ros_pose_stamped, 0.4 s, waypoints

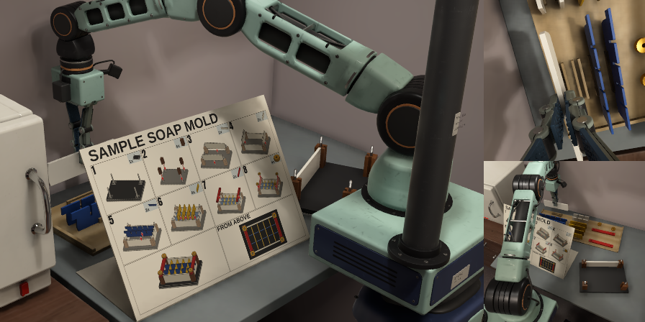R 682 199 120, 0 0 -100, -100 -6 0, 5. Base. Camera -543 996 796, 62 -65 -43, -71 -70 3
pose: {position: {x: 0.6816, y: 0.1985, z: 0.1197}, orientation: {x: -0.728, y: 0.685, z: 0.001, w: 0.001}}
gripper: {position: 0.0049}
base: {forward: 0.0000, left: 0.0000, turn_left: 0.000}

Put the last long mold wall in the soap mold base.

pose: {position: {x: 0.6577, y: 0.1259, z: 0.1645}, orientation: {x: -0.742, y: 0.670, z: 0.003, w: 0.001}}
gripper: {position: 0.0000}
base: {forward: 0.0001, left: -0.0001, turn_left: 0.000}
